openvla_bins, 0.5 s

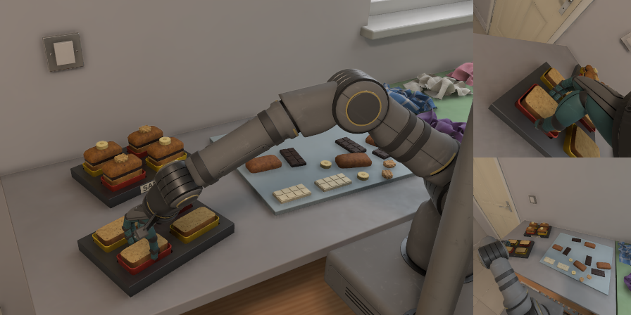R -181 172 967, 0 86 51, -72 -35 59, 54, tips 12 6 105, 18 72 105, 3 73 106. Base. Camera 693, 1 -86 -51

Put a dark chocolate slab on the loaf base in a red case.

154 89 130 128 128 128 152 128 132 128 128 125 128 128 126 128 128 128 128
